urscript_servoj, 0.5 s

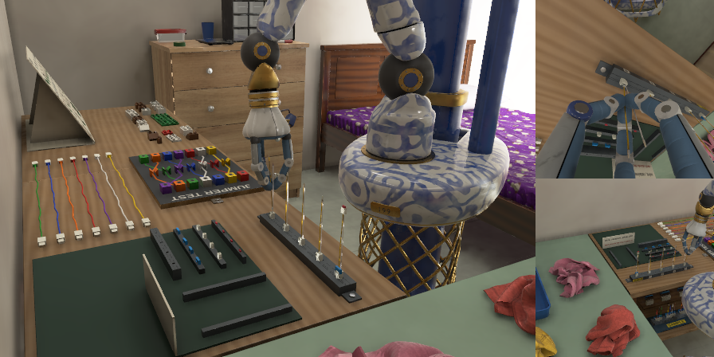R joints 62 16 22 135 11 32 -108, 323 -168 85, 11 17 -98, 52 83 20, 0, tips 0 -7 146, 7 3 146, -6 3 146. Torso joints 480. Camera 1073 298 430, -79 -50 -36, -54 84 1
servoj([1.0850, 0.2814, 0.3858, 2.3516, 0.1849, 0.5661, -1.8840])
rq_move(255)
set_thumb([0.000, -0.007, 0.146])
set_index([0.007, 0.003, 0.146])
set_middle([-0.006, 0.003, 0.146])
set_torso([0.480])

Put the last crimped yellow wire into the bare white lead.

servoj([1.0818, 0.2914, 0.3777, 2.3513, 0.1944, 0.5568, -1.8577])
set_thumb([0.000, -0.004, 0.144])
set_index([0.004, 0.001, 0.144])
set_middle([-0.002, 0.001, 0.144])
